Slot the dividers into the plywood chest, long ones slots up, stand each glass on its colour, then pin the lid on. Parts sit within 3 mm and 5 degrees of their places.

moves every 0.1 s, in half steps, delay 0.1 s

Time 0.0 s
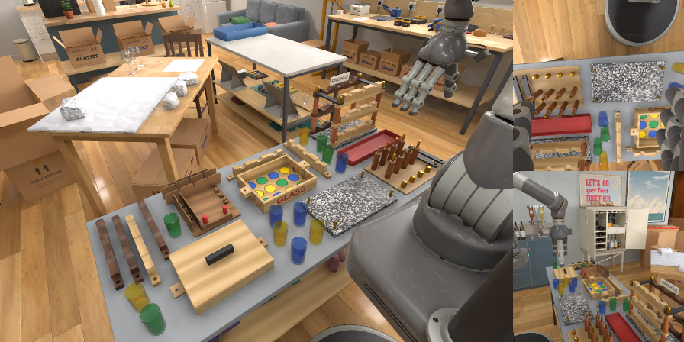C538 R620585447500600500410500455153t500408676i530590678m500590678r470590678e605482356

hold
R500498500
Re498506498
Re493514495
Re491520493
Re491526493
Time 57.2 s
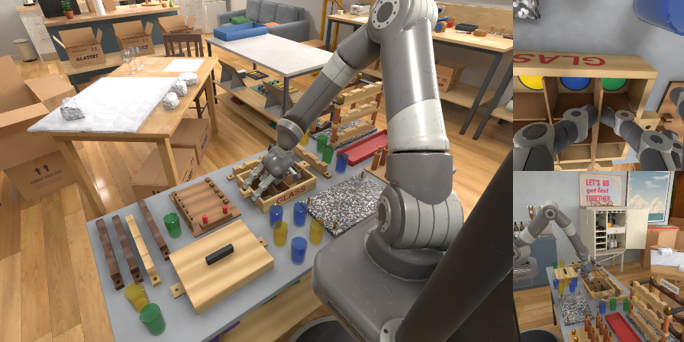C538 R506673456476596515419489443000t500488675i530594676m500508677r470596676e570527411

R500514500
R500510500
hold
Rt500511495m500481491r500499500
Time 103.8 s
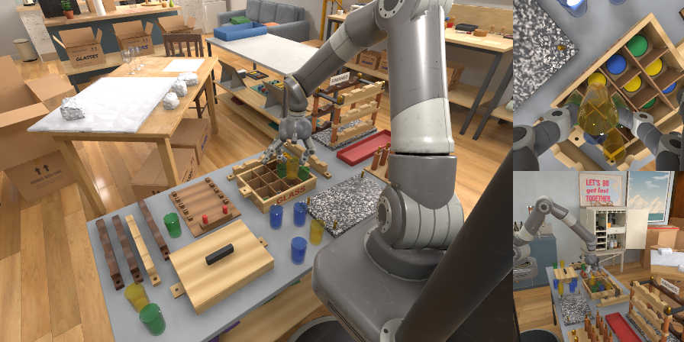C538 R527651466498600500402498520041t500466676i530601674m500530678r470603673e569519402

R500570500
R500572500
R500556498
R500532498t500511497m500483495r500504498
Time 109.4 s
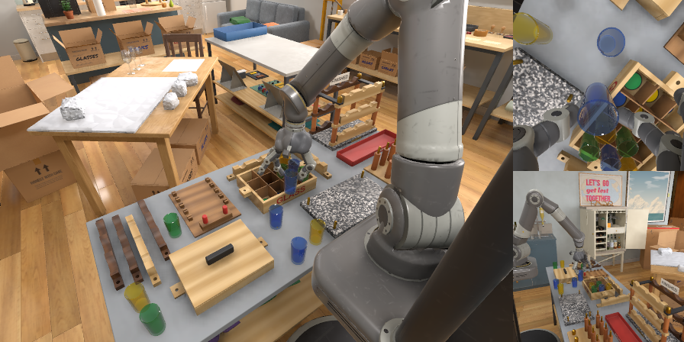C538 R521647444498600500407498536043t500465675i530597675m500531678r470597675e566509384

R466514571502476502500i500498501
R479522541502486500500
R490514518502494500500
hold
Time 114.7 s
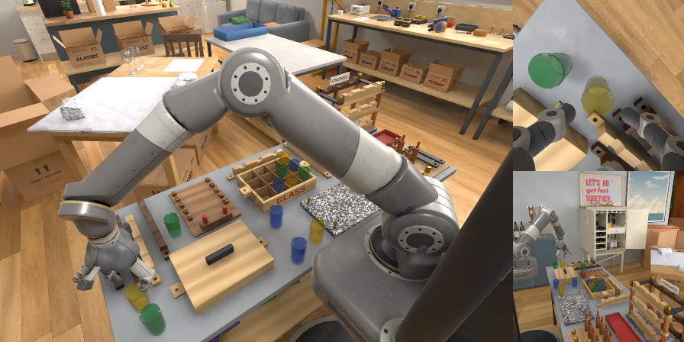C538 R412661351498600501403498524057t500459675i530624657m500539678r470625657e496539365

R500540500
R500544500
R500540498t500503501m500496500
R500524500t500504501m500495500
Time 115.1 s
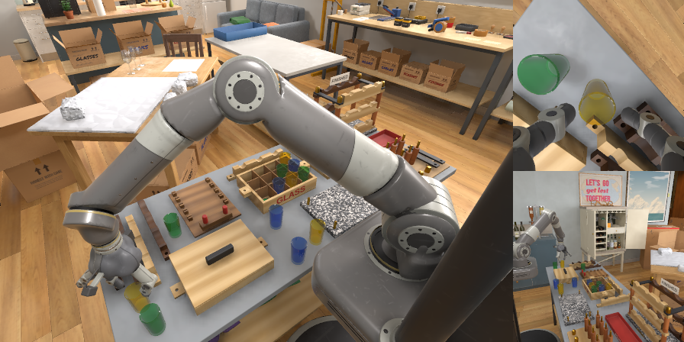C538 R412668351498600501403498524057t500459675i530624657m500539678r470625657e493543365

Rt500504500m500495500
R500500500t500505500m500495500
Rt500505500m500495500
Rt500505500m500495500
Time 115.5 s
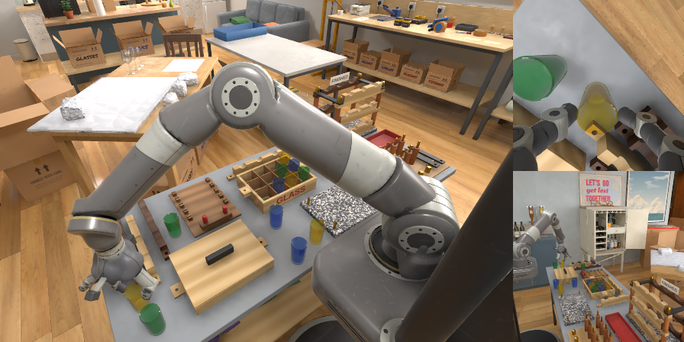C538 R412672350498600501403498524048t500463676i530624657m500534678r470625657e492544365

Rt500501500m500498500
Rt500506498i500497503m500490497r500497503
Rt500511497i500493506m500482495r500493506
R502496500t500515496i500493506m500477493r500493506
R502476500i500492506m500478493r500492506
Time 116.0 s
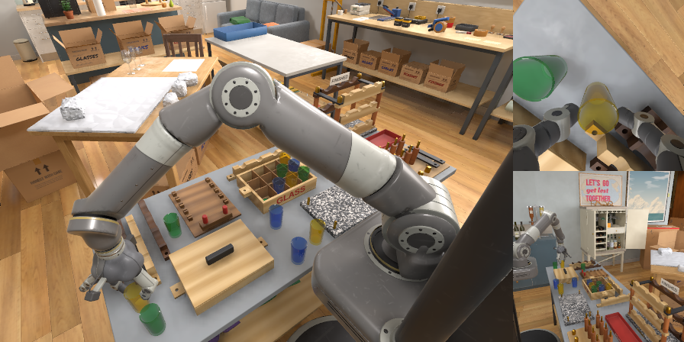C538 R412672350498600501403498524042t500466676i530622659m500531678r470622659e492544365

R502452502t500516496i500492506m500477493r500492506
R507434509500498500500i500492506r500492506
R515426522i500492505r500492505
R535444548t500515496i500492505r500492505
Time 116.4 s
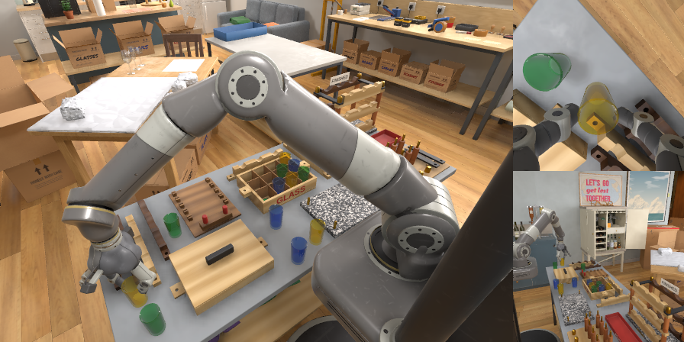C538 R412662351498600501403497524041t500466676i530613667m500530678r470613667e496539365

R553472573i500492505r500492505
R563490590i500492505r500492505e551468547
R568494596i500492504r500493504
R570496597500498500500
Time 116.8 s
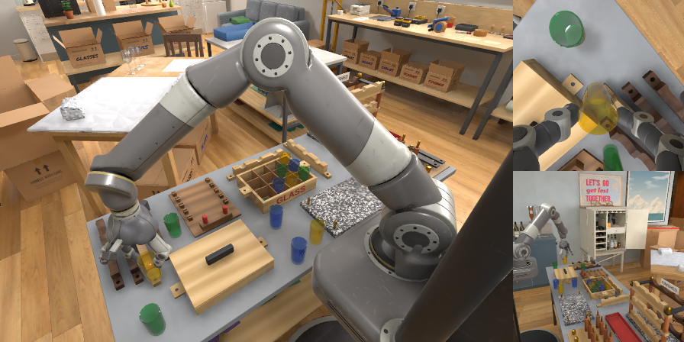C538 R423655366497600501403497523041t500466676i530603672m500530678r470603673e506530372

R570496595
R570496595i500496501r500498500
R570496597500500498500
R570496597i500498501r500498501
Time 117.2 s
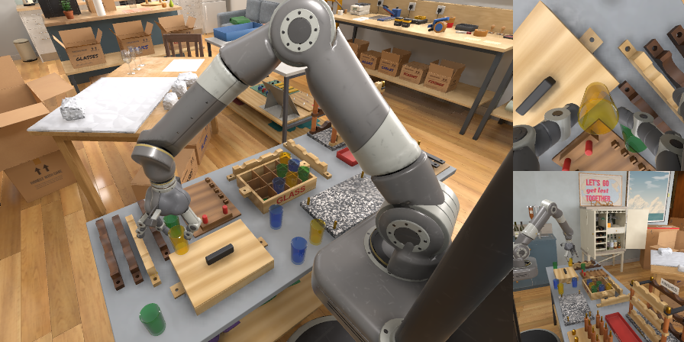C538 R438654387497600501403497522041t500466676i530597675m500530678r470598675e518524381

R570496595r500497501
R570496595
R570496597500498500500
R570496595500498498500
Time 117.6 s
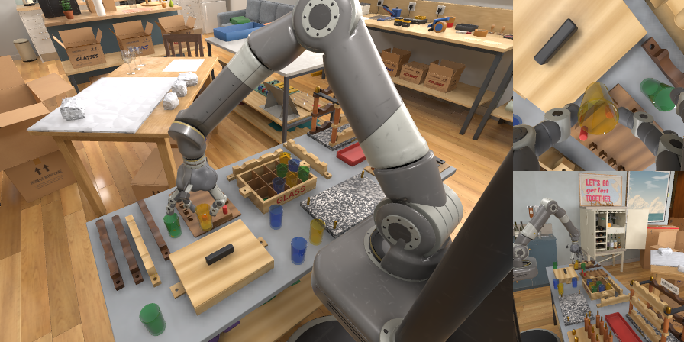C538 R454653409497600500403497522041t500466676i530595676m500530678r470595676e529521388

R570494595
R568494596
R570496595
R570496595502498500500e543508534
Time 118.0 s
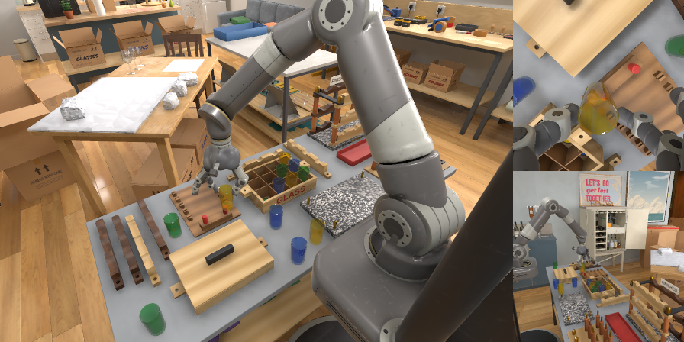C538 R469652430497600500402498521041t500466676i530595676m500530678r470594676e539520394

R570496595e543510536
R568496594e535512532
R562498586
R550498566
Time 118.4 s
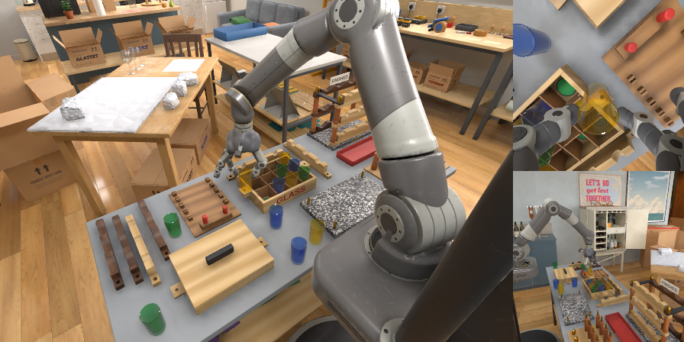C538 R485651452497600500402497520041t500466676i530595676m500530678r470594676e548522402

R533498546
R515498522
R505498505
hold
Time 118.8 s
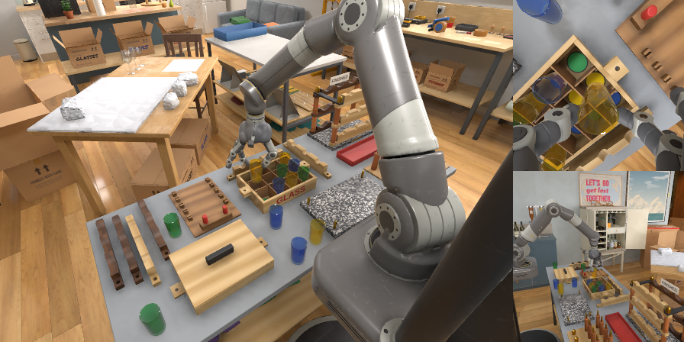C538 R493651463497600500402497520041t500466676i530595676m500530678r470594676e552524406

hold
R502524498
R503550495
R504570497
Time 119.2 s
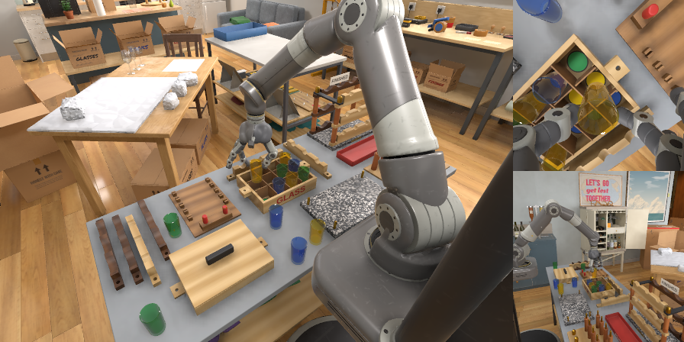C538 R493653463498600501402497520041t500466676i530595676m500530678r470594676e551525406

R500572500
R498554498
R500532498500500500500t500511497m500483495
R502514500t500504499m500494499
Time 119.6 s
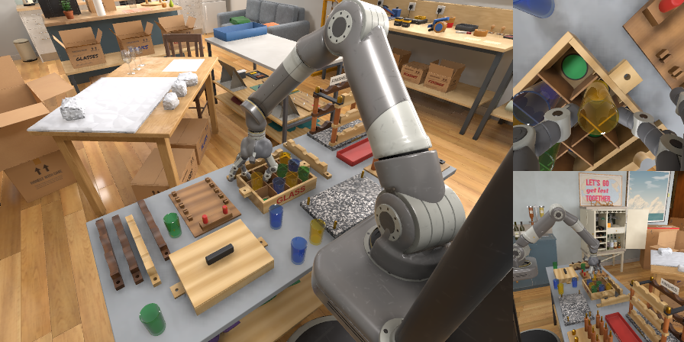C538 R493667462498600500402498520041t500466676i530595676m500530678r470594676e548531412

R500506500t500499500m500501500
Rt500498500m500502500
Rt500497500m500503500
R500500500t500496500m500504500
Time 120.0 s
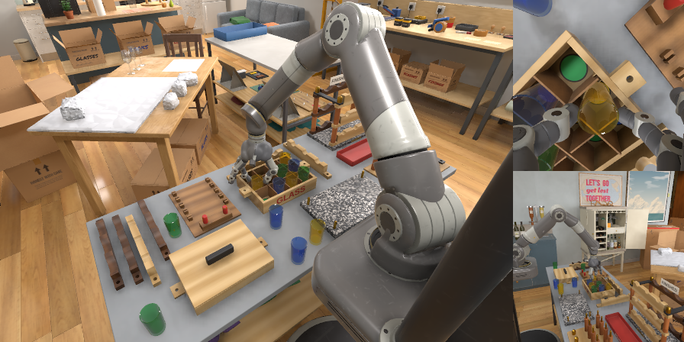C538 R493670462498600500402498520045t500465676i530595676m500533678r470594676e547533413

Rt500493500i500514492m500506500r500514493
Rt500495500i500517491r500517491
Rt500497500i500517490r500521488
R500496500i500515490r500518488
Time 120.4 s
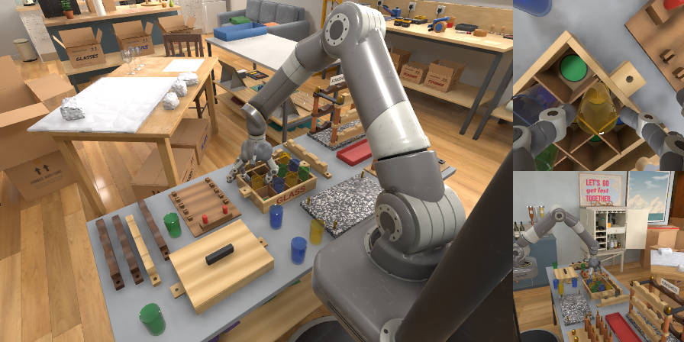C538 R493670462498600500402498520056t500459676i530605671m500538678r470604671e547533413

R500478500i500514490r500513490
R495458497r500508493
R484458488i500506495
R469470478
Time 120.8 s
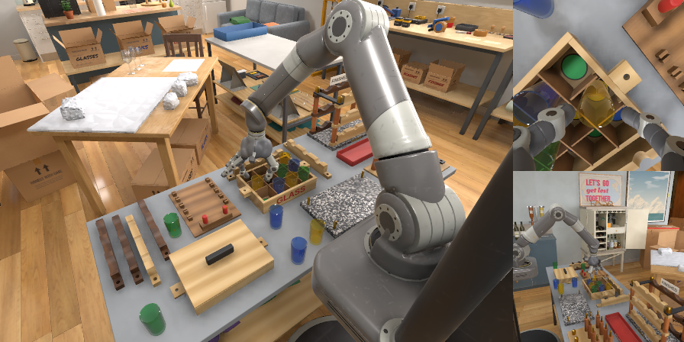C538 R493665462498600500402498520057t500459676i530622659m500539678r470622659e548530411

R442486464
R418494449i500501499
R407498438
R402500435500502500500
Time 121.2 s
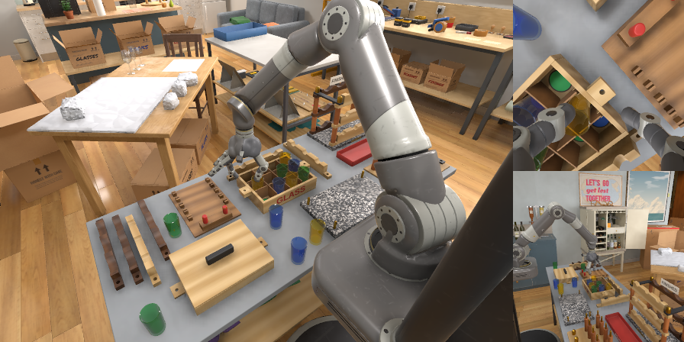C538 R481661454498600500402498521057t500459676i530624657m500539678r470624657e542528407

R402502435
R402502437
R402502435
R402500435500502500500e445522483
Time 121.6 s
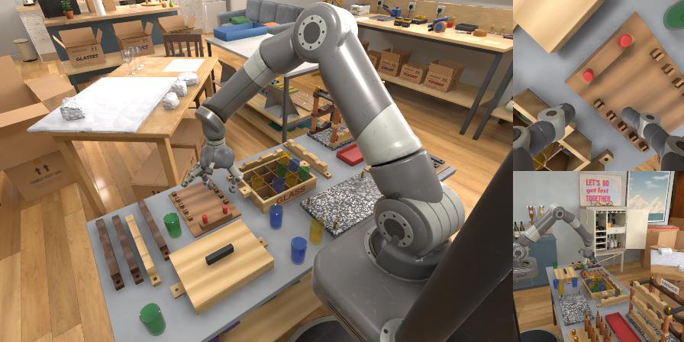C538 R459661439498600500402498522057t500459676i530625657m500539678r470624657e529531402

R402500435
R404502437
R407502438500500502500
R411500442500502502500
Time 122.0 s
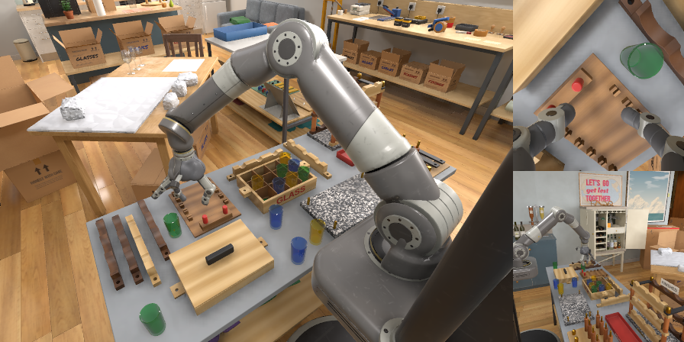C538 R437661425499600500403499523057t500459676i530625657m500539678r470624657e516537398

R431500455
R455500470
R480500485
R494498497
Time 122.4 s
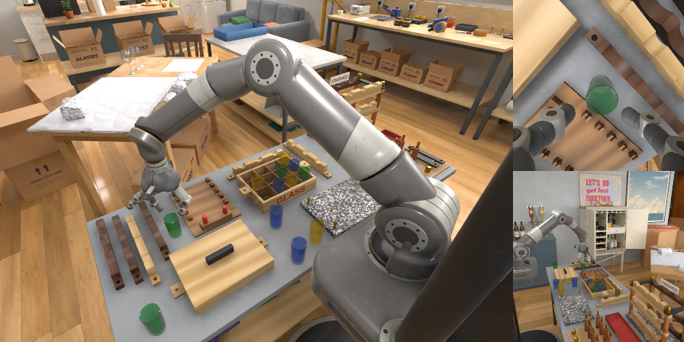C538 R422661415499600500403499524057t500459676i530625657m500539678r470624657e506543392

hold
hold
hold
hold
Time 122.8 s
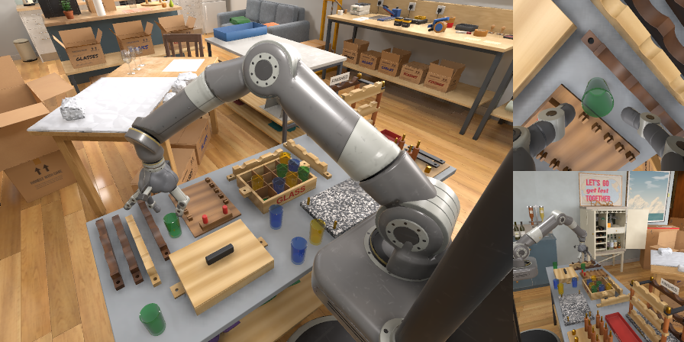C538 R421661414498600500403498523057t500459676i530625657m500539678r470624657e505543392

R500522502
R500542502
R500548502
R500540500t500504500m500495500
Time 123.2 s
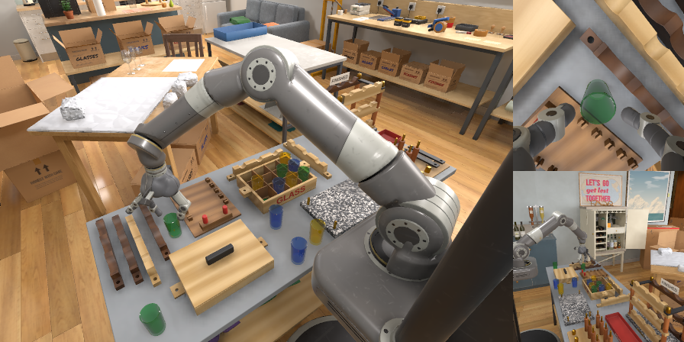C538 R421667414498600500403498523057t500459676i530625657m500539678r470624657e504546393

R502526500t500505500
Rm500495500
Rt500505500m500494500
Rt500505500m500494500
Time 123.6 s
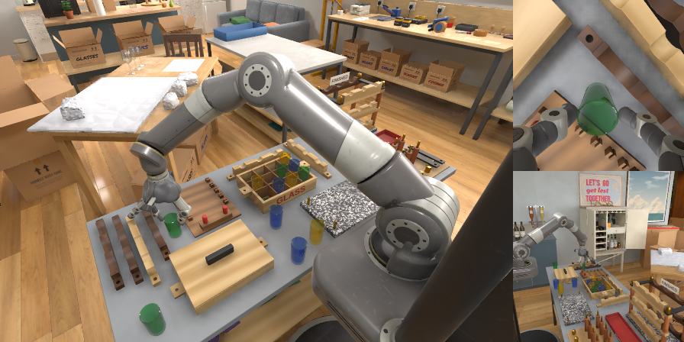C538 R421672414498600500403498523049t500463676i530625657m500534678r470624657e502549394

R500500500t500505500m500494500
Rt500503500m500495499
Rt500508498i500495505m500487496r500495504
Rt500513496i500493506m500479493r500493506
R500496500t500515495i500493506m500478492r500492506
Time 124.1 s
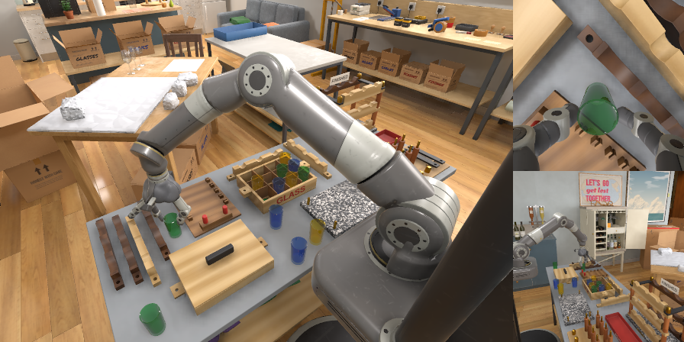C538 R421672414498600500403498523043t500465676i530623659m500531678r470622659e503549394

R500474500t500516496i500492506m500477493r500492506
R504448501t500515496i500492506r500492506
R515426506i500492506r500492505
R534418513i500492505r500492505
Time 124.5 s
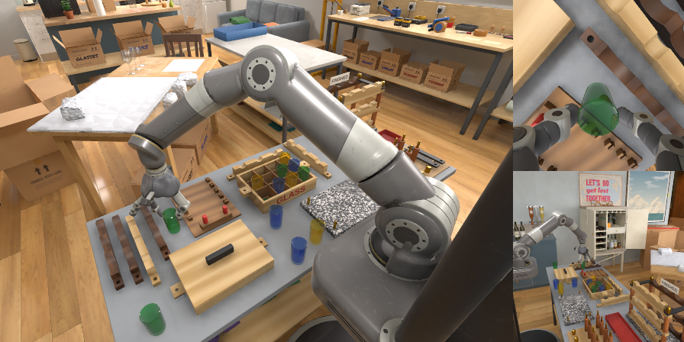C538 R421664415498600500403498523041t500466676i530613666m500531678r470613666e504546393

R565438529i500492505r500492505
R597466541i500493504r500492505
R614482549i500492504r500492505
R618486550500498500500r500491504e581454515
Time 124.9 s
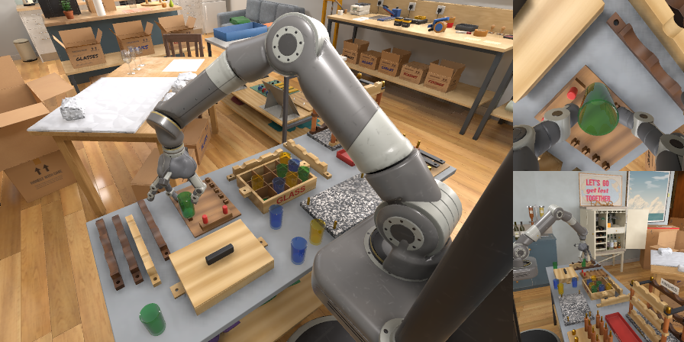C538 R438653422497600501403497523041t500466676i530604672m500531678r470603672e517533393

R618488548i500494503
R616488549i500494503r500495502
R616490550
R618490550500498498500
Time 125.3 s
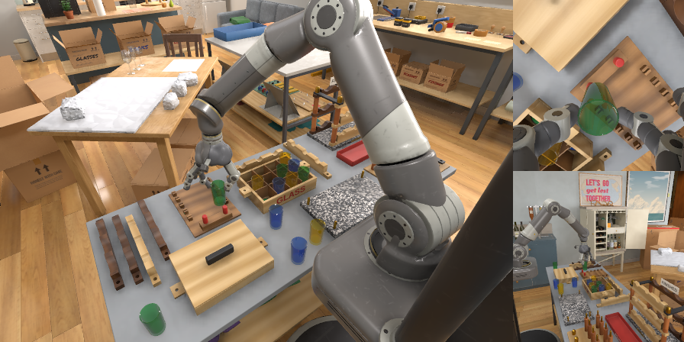C538 R464650433497600501403496522041t500466676i530597676m500531678r470595676e534523395

R618490550
R616490549
R607492546
R592496540500498498500
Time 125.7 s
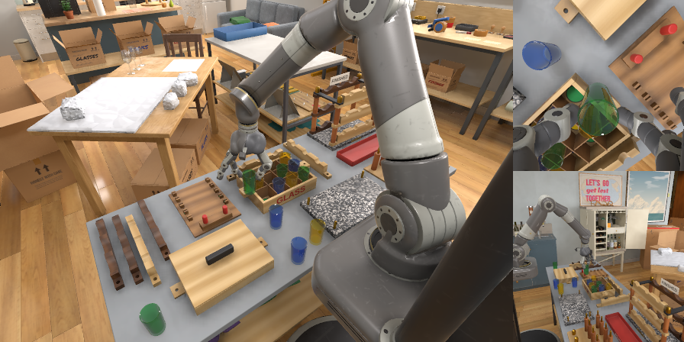C538 R490648444497600501402497521041t500466676i530595676m500531678r470594676e549517394

R562510526
R530520514
R509516505
hold
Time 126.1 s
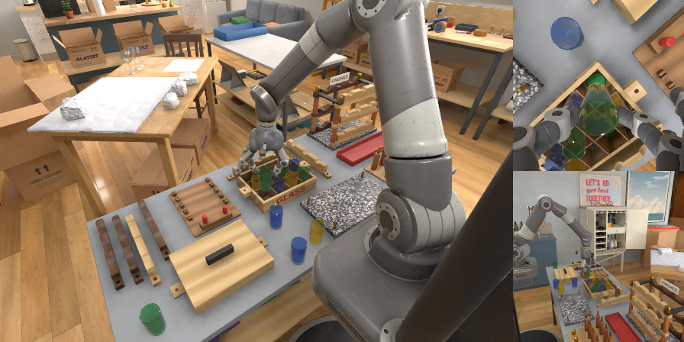C538 R502651449497600501402497520041t500466676i530595676m500531678r470594676e555516395

hold
hold
R500524500
R500552500
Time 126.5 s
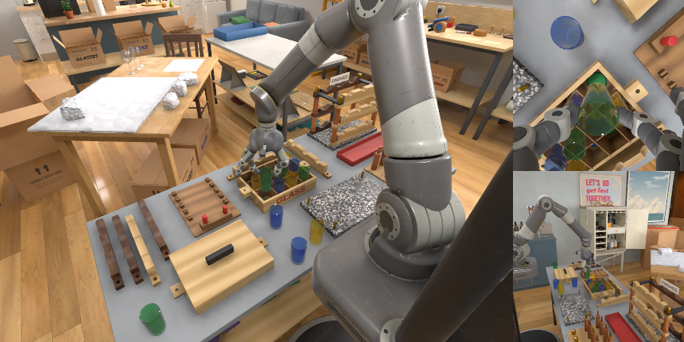C538 R502651449498600501402497520041t500466676i530595676m500531678r470594676e555516396

R500570500498500498500
R500574500
R500556500
R500532498502500502500t500511497m500482495
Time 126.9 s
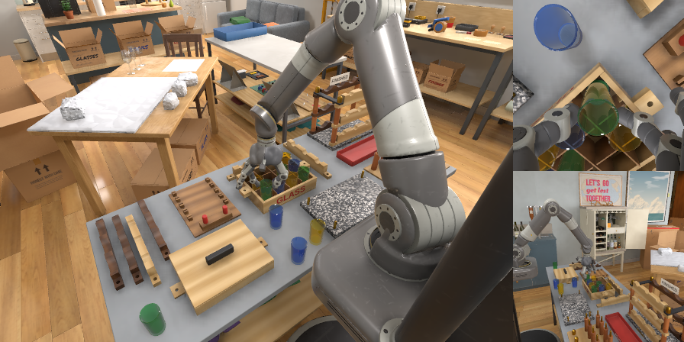C538 R502667449499600499402499521041t500466676i530595676m500531678r470594676e551523404

R502514498t500504499m500494499
R500504500t500499500m500501500
Rt500498500m500502500
R500500500t500497500m500503500
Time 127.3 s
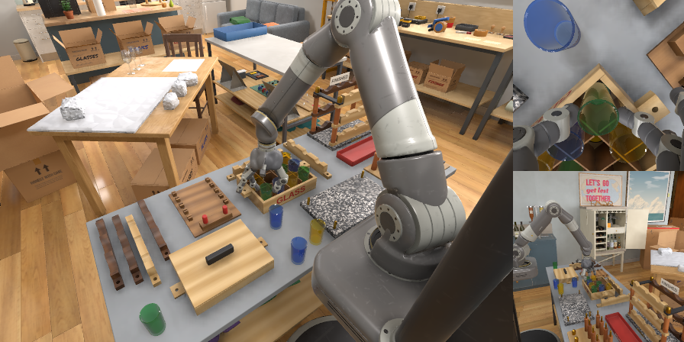C538 R502670449498600500402498521045t500465676i530595676m500532678r470594676e550525406

Rt500496500m500503500
Rt500493500i500515492m500506500r500514493
Rt500496500i500517491r500520489
Ri500517490r500522486
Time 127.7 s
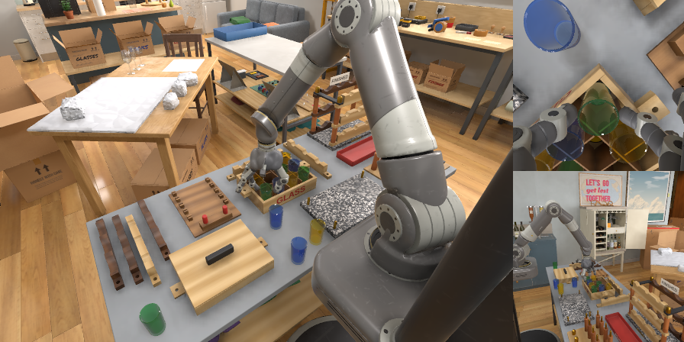C538 R502670449498600500402498521054t500460676i530602673m500537678r470601673e550525406

R500494500i500514490r500516489
R500474498i500512491r500512491
R503454492i500510491
R508458473r500504497
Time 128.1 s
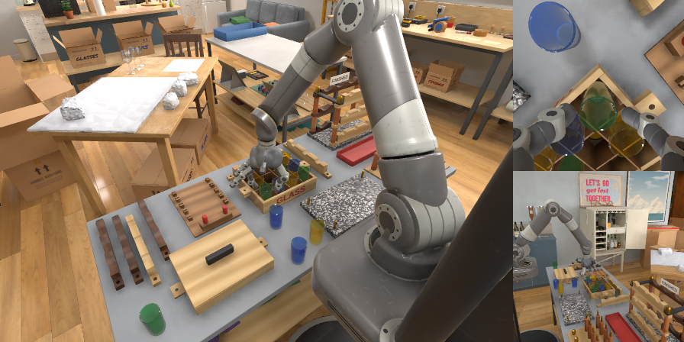C538 R502666449498600500402498521057t500459676i530620661m500539678r470622659e550524404

R517474447500502500500i500502498
R525490416500504500500i500505496
R530498395498504500500i500505496
R526500408i500504496r500502498
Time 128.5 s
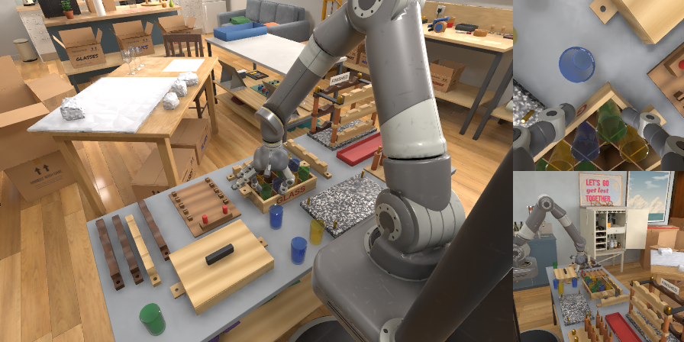C538 R506661434497600501403497522057t500459676i530622659m500539678r470623659e554516394

R519500437500502498500
R510502468
Ri500504496
R500500500
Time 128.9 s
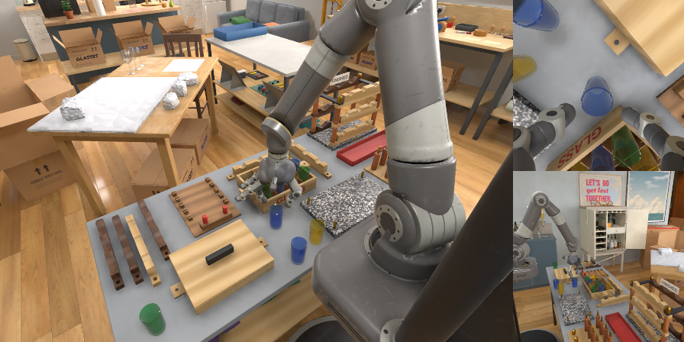C538 R509661422498600501403498524057t500459676i530621660m500539678r470623659e554511386

Rr500503497
R500504500
R500522500
R500540502498500500500
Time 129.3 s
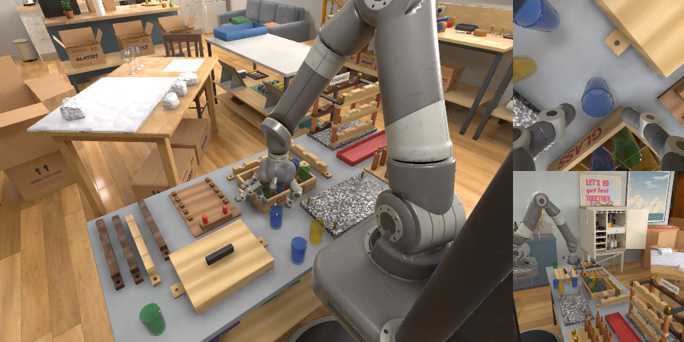C538 R509662422498600501403498524057t500459676i530622660m500539678r470623659e554511386

R500546502
R500540500t500504500i500503497m500495499r500502498
R500524498e493512519
R500508500t500505500m500495500
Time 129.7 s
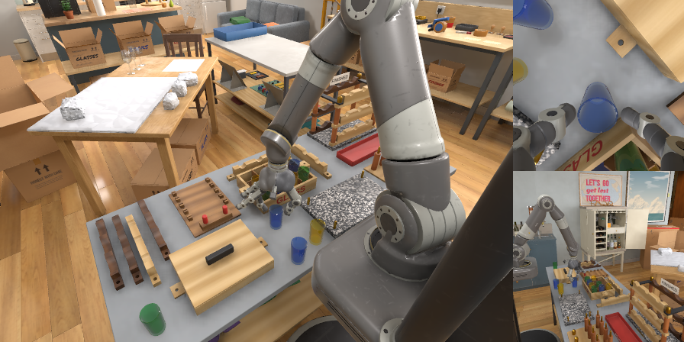C538 R509671422498600499403498524054t500460676i530622660m500537678r470622659e550516393

Rt500505500m500496500
Rm500496500
Rt500501500m500495500
Rt500502499i500503497m500495499
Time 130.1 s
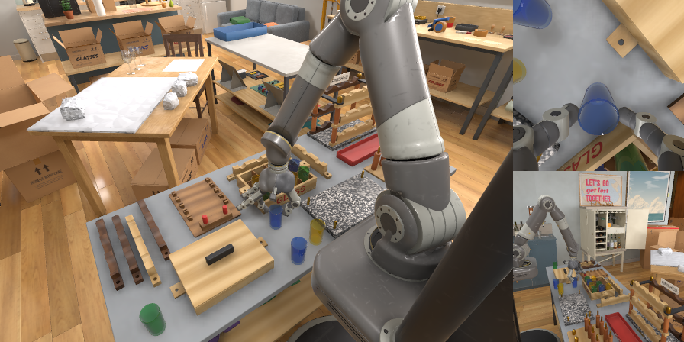C538 R510672422498600500403498524046t500464676i530621660m500533678r470621660e550516394

Rt500508498i500500499m500488497r500499500
Rt500514497i500497503m500480494r500496503
R500496500t500515496i500494505m500479493r500493506
R500474500t500515496i500494505m500478493r500494504
R500446502t500515496i500493505r500496503
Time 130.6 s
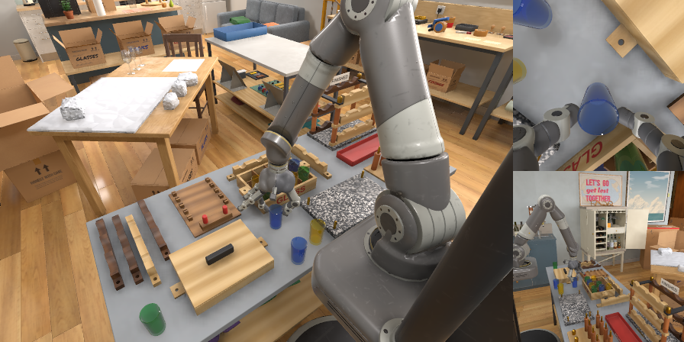C538 R510671422498600500403498524043t500466675i530616665m500531678r470614666e550516394

R502418516i500494504r500496503
R501404536i500496503r500494504
R500416573i500495503r500497502
R500440605
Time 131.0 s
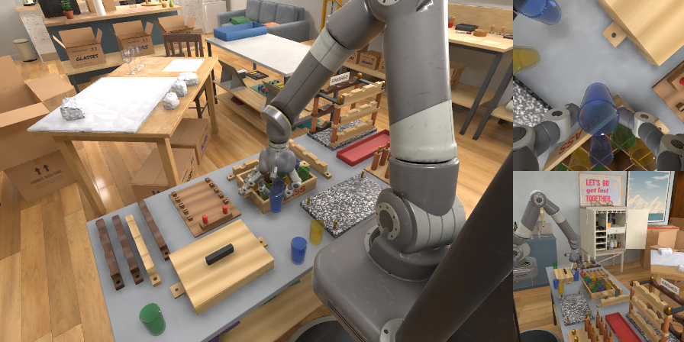C538 R510653428498600500403498524042t500466675i530609669m500531678r470608670e558510384

R503464625500498500500i500498501r500499500
R503480627i500497501
R503490627i500497502r500498501
R502496629502498500500i500496502r500495503
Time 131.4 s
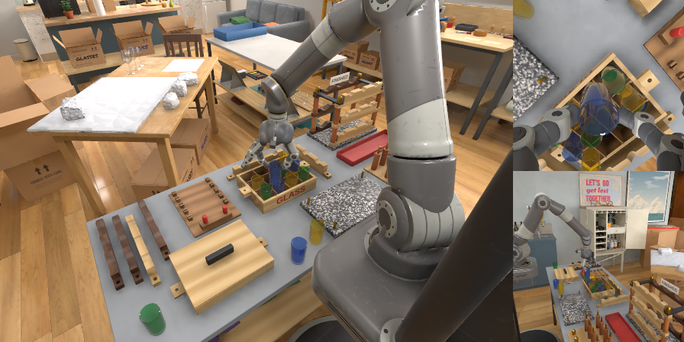C538 R510645455498600500403498523042t500466675i530604672m500531678r470606671e560514393

R504498629i500495502r500494503
R503500621502498502500i500498501r500496502
R502504599i500497501r500497501
R500510575i500496502r500497501
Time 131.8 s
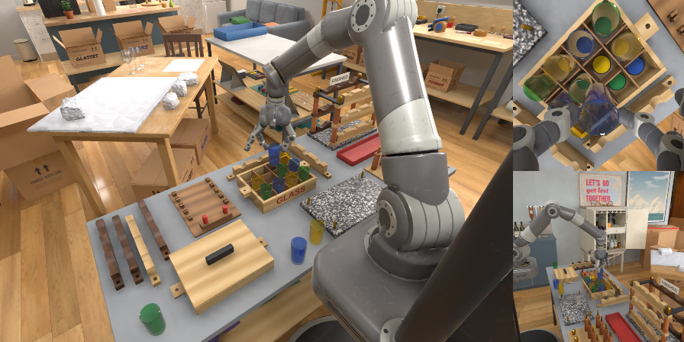C538 R511645483498600500402498521042t500466675i530600674m500531678r470600674e559526409

R498522545i500497501
R499532520i500497501r500496502
R501522506
hold
